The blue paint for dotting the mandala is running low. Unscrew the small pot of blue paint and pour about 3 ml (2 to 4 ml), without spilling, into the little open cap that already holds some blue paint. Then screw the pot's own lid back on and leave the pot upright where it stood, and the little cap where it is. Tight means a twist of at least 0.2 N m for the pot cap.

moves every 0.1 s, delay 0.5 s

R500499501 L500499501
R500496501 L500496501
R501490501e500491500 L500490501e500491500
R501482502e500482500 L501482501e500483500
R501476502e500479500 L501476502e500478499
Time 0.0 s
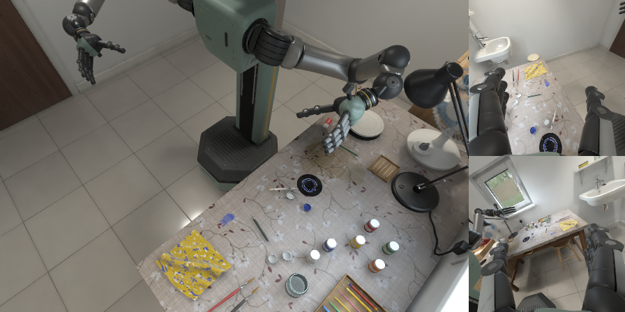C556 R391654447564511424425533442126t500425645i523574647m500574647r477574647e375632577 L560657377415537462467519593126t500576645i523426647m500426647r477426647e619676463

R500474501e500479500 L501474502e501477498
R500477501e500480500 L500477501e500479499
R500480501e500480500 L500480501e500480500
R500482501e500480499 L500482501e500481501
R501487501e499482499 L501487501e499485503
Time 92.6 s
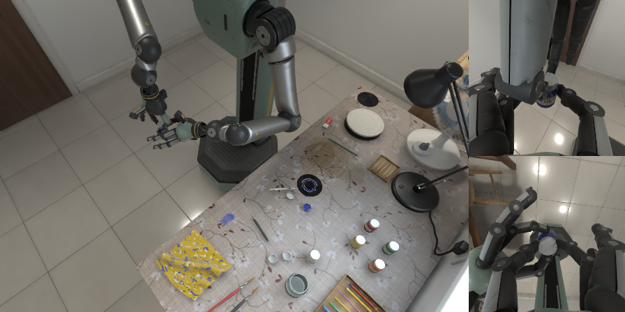C556 R433702419500600499420501560023t500480644i523578645m500521646r477578645e412600487 L434709420410531530532500595026t500522643i523422645m500479647r477422645e557712435

hold
hold
hold
Rt500517493m500471487 Lt500478492m500538478
Rt500504499m500493498 Lt500481494m500535482
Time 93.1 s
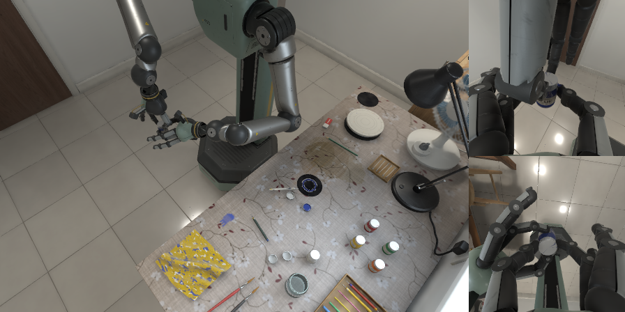C556 R433702419500600499420501560023t500480644i523578645m500521646r477578645e412600487 L434709420410531530532500595026t500522643i523422645m500479647r477422645e557712435

Rt500499500m500500501 Lt500483495m500532484
Rm500501500 Lt500484495m500530485
R500499502t500500499 Lt500485495m500529486
R500499502500501500500m500501499 Lm500528487
Rt500497499m500503499 Lt500486495m500527487
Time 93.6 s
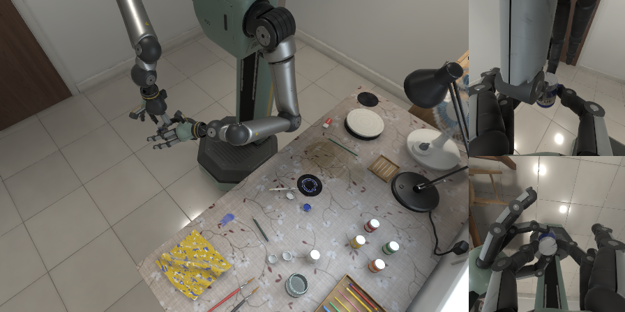C556 R433702419500600499420501560023t500480644i523578645m500521646r477578645e412600487 L434709420410531530532500595026t500522643i523422645m500479647r477422645e557712435

Rt500492500i500510495m500508500r500510495 Lt500486496m500527488
Rt500488500i500514492m500509500r500514492 Lm500526488
Ri500514492m500506501r500518489
Rt500495500i500513491r500516489 Lm500525489
Ri500511492r500512491 Lm500524489
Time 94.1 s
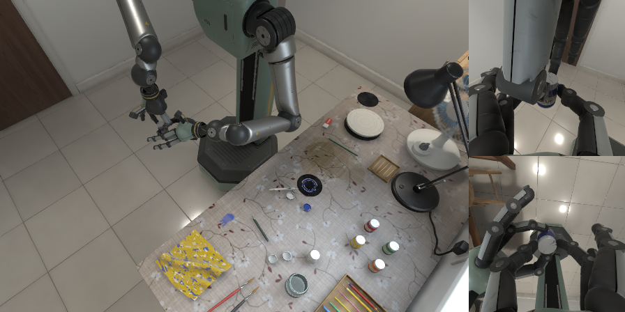C556 R433702420500600500421500561028t500477644i523578645m500523646r477578645e412600487 L434709420409531529531500595026t500523644i523422645m500479646r477422645e557712435

Rt500501501i500509493
Ri500506495r500503497
Rr500502498
hold
R500498501i500501499r500504497
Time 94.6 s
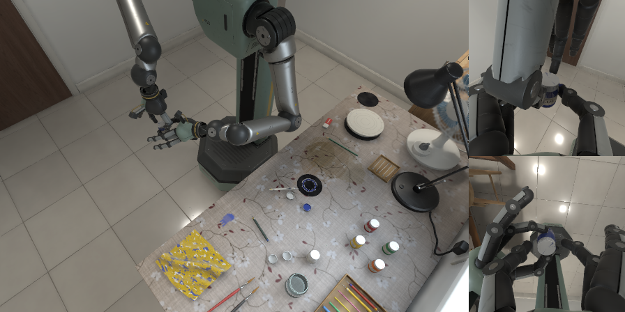C556 R433702420500600500421500561047t500467644i523594636m500531647r477597634e412600487 L434709420409531529531500595027t500524645i523422645m500480646r477422645e557712435

R500497501
R500494501r500502498
R500489502
R500484502
R500480502
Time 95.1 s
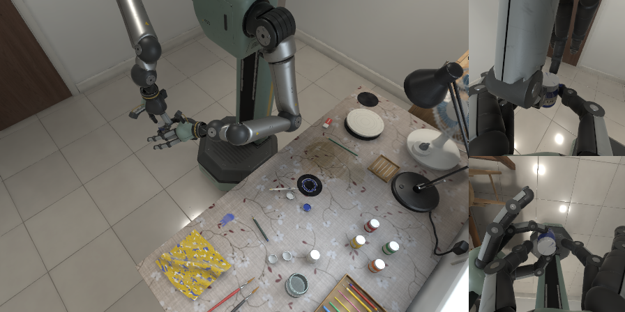C556 R433702420500600500421500561046t500468645i523602629m500531647r477600632e412600487 L434709420409531529531500595027t500524645i523422645m500480646r477422645e557712435

R501478501 Lm500523490
R500480501
R500485502
R500490501
R500494501
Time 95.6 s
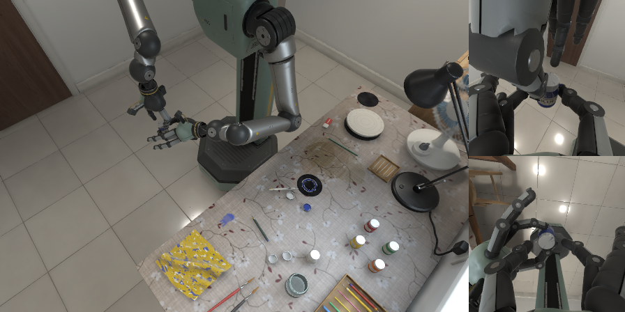C556 R433697420500600500421500561046t500468645i523602629m500531647r477602629e413598488 L434709420409531529531500595027t500524645i523422645m500480646r477422645e557712435

hold
R500499502
hold
hold
hold
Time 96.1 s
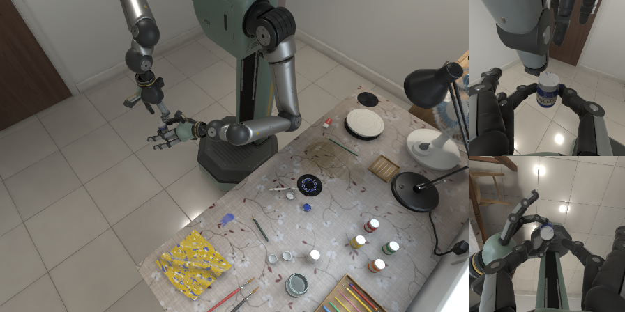C556 R433689420500600500421500561046t500468645i523602629m500531647r477602629e414593490 L434709420409531529531500595027t500524645i523422645m500480646r477422645e557712435

hold
L514500497
L530501491
L543502483500496500500
L550502475500492500500
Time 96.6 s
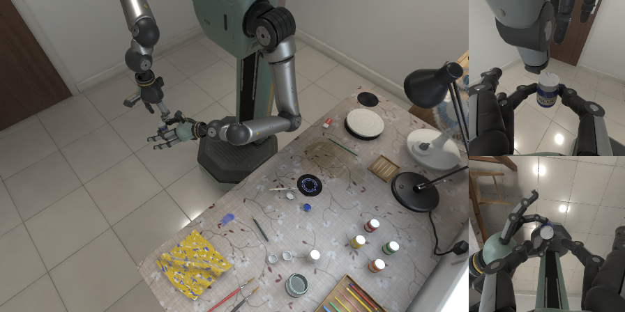C556 R433689420500600500421500561046t500468645i523602629m500531647r477602629e414593490 L434709420409531529531500595027t500524645i523422645m500480646r477422645e557712435

L548502466500485500500
L542502459500478500500e524498536
L539502456500475500500
L538502456500475500500
L538502455500474500500
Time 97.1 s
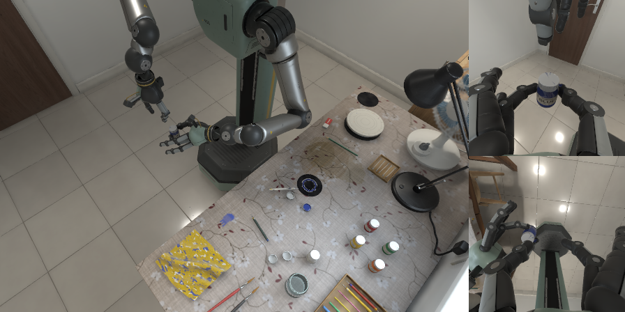C556 R433689420500600500421500561046t500468645i523602629m500531647r477602629e414593490 L448710413408531525526500596027t500524645i523422645m500480646r477422645e567710437

L538502455500474501500
L540502457500474501500
L542502459500473500500
L546502463500473500500
L549502467500474500500
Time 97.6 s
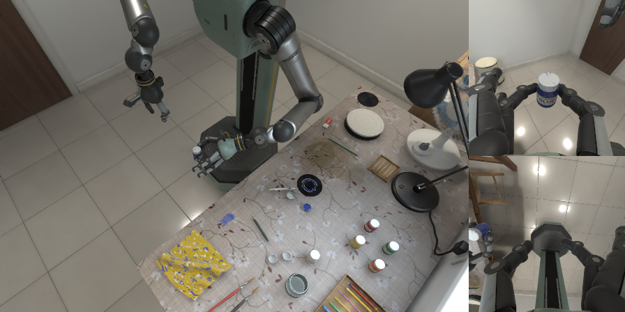C556 R433689420500600500421500561046t500468645i523602629m500531647r477602629e414593490 L471712389406531486485500599027t500524645i523422645m500480646r477422645e581707455

L552502469500473500500
L552502469500473500500
L552502470500474500500
L553502470500474500500
L551502471500473500500
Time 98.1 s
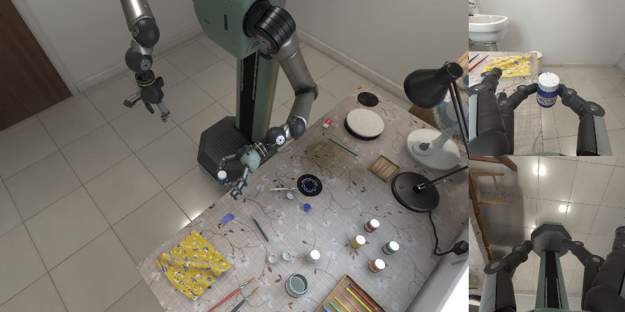C556 R433689420500600500421500561046t500468645i523602629m500531647r477602629e414593490 L496713365423531443440500580027t500524645i523422645m500480646r477422645e579709472

L550502472500473500500
L548502475500473500500t500484494m500522491
L546502478500473501500
L545502480500473501500
L544502481500474500500
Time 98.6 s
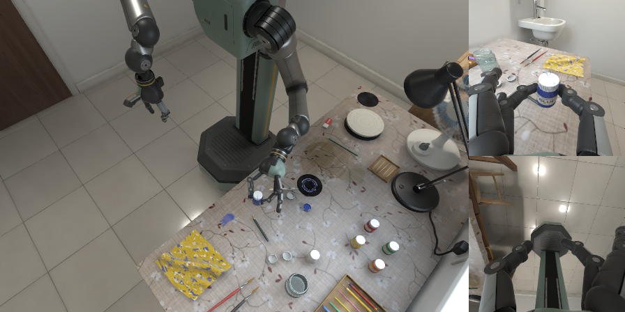C556 R433689420500600500421500561046t500468645i523602629m500531647r477602629e414593490 L525714348459531414410500543027t500524645i523422645m500480646r477422645e571712481

L542503482501474500500e466508472
L542503482501473500500
L540503483500474500500
L537504483500477500500
L529511484501483500500
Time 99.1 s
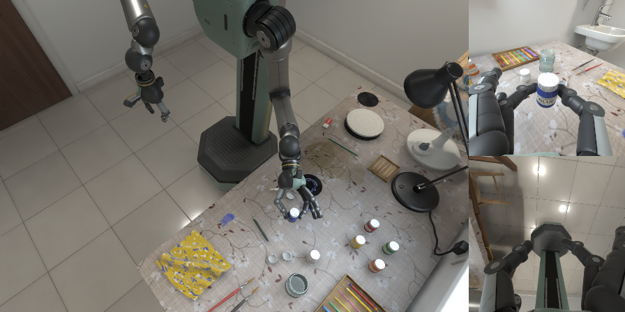C556 R433689420500600500421500561046t500468645i523602629m500531647r477602629e414593490 L553716334504531405400499496027t500524644i523422645m500480646r477422645e552719478

L520518485500489500500
L512524487500494500500
L507524490e504498490
L504521494
L502516497
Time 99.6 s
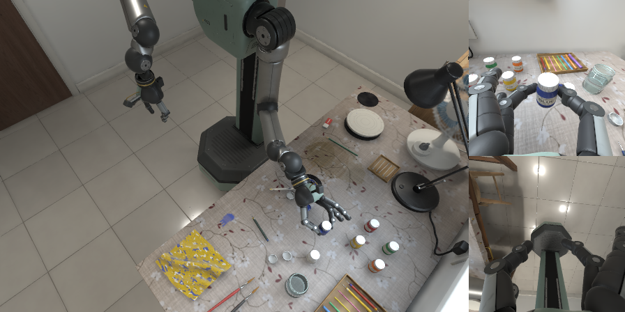C556 R433689420500600500421500561046t500468645i523602629m500531647r477602629e414593490 L576718324544531416412500453026t500524644i523422645m500479646r477422645e537721460

L500511499
L500506500
hold
hold
hold
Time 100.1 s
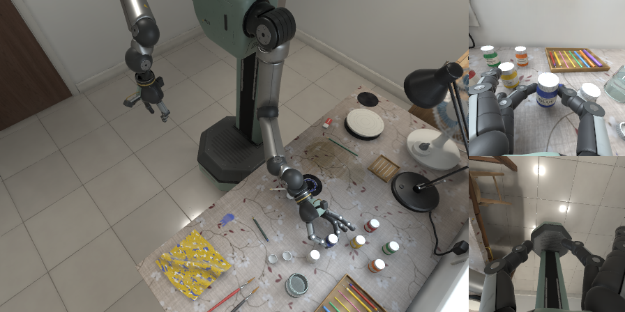C556 R433688420500600500421500561046t500468645i523602629m500531647r477602629e414592490 L582731318551531420416500446026t500524644i523422645m500479646r477422645e537720452

hold
hold
hold
L500498501
hold
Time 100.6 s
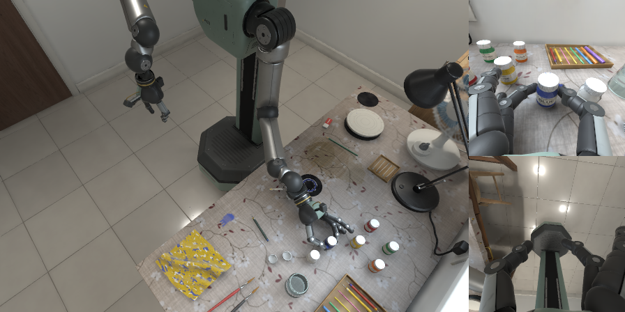C556 R433689420500600500421500561046t500468645i523602629m500531647r477602629e414593490 L582734318551531420416500446026t500524644i523422645m500479646r477422645e537720452

hold
hold
hold
hold
L500500501
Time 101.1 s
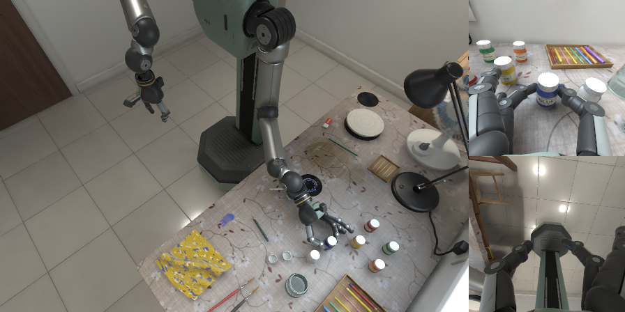C556 R433689420500600500421500561046t500468645i523602629m500531647r477602629e414593490 L582734318551532420415500447026t500524644i523422645m500479646r477422645e537720452

L500502501
L500503501
L500503501
L499503501
L500498501
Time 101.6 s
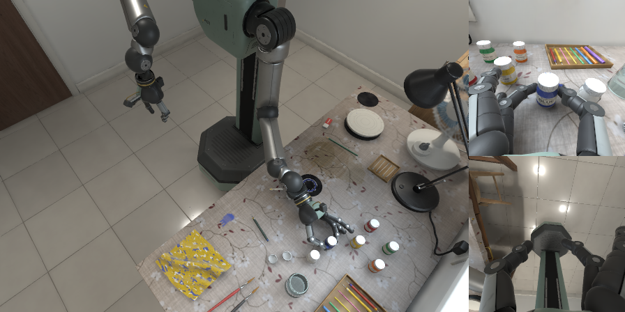C556 R433689420500600500421500561046t500468645i523602629m500531647r477602629e414593490 L582734318551531420415500447026t500524644i523422645m500479646r477422645e537720452

hold
hold
hold
hold
hold
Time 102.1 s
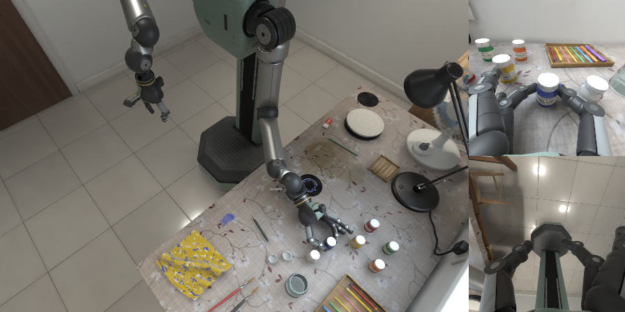C556 R433688420500600500421500561046t500468645i523602629m500531647r477602629e414593490 L582735318551531420415500447026t500524644i523422645m500479646r477422645e537720452

hold
hold
hold
Lt500490497m500514495
Lt500498500m500503500
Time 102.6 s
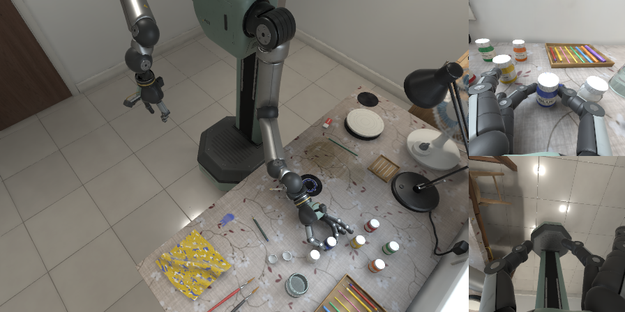C556 R433689420500600500421500561046t500468645i523602629m500531647r477602629e414593490 L582735318551531420415500447026t500524644i523422645m500479646r477422645e537720452

Lt500501500m500499500
hold
Lt500501499m500500499
Lt500501500
Lt500504500m500497500
